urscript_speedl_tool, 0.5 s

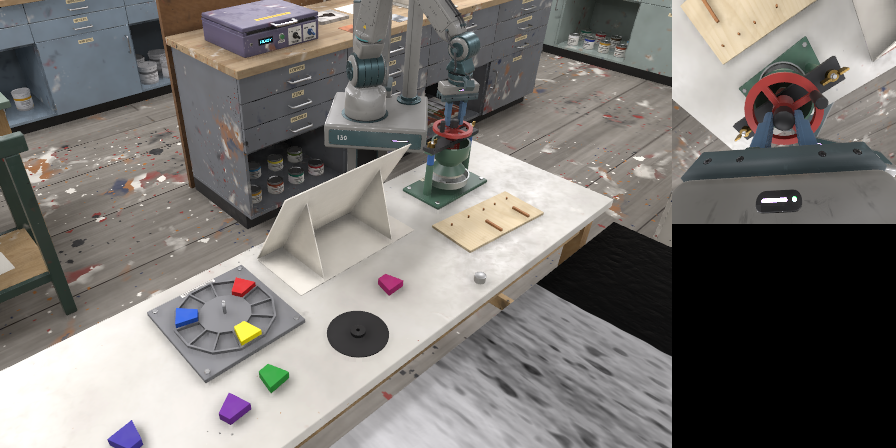R 355 719 1550, -1 100 0, -98 -1 -20, 29. Base. Camera 952, 0 58 82, 100 0 0

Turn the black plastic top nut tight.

speedl(in_tool([0.000, -0.001, -0.002, 0.01, -0.01, 1.97]), a=5)
rq_move(254)
set_base([0.000, 0.000, 0.000])
